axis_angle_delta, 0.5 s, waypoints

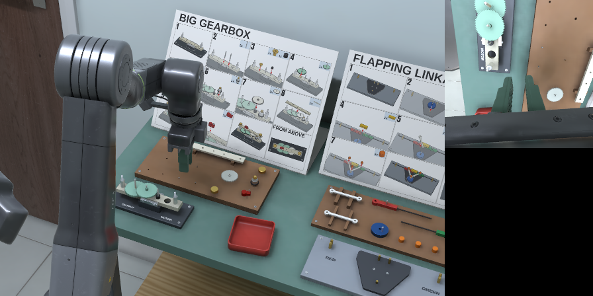R 554 30 115, 0 0 -100, 98 17 0, 17. Base. Camera -545 -489 1195, 71 28 -65, 38 -92 2

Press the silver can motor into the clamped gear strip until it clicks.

position: 9.0 -12.1 -3.0; rotation: -0.03 0.00 -1.00 9.7; gripper: 2.8
base: 0.0 0.0 0.0
